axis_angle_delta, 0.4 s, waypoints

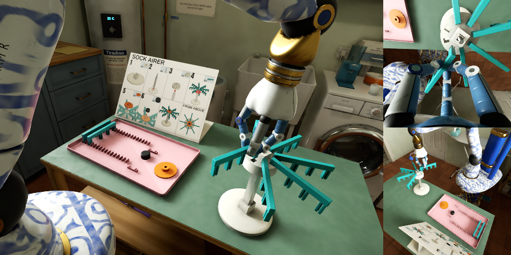R 479 -154 250, -6 7 -100, -12 -99 -6, 4, tips 0 -16 146, 5 4 145, -7 4 144. Camera 128 -316 514, 61 60 -53, 73 -68 8

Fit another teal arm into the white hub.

position: 0.0 -0.1 -0.3; gripper: 0.9; thumb: 0.0 2.4 -1.5; index: -1.0 -1.8 -1.1; middle: 0.7 -1.7 -0.9
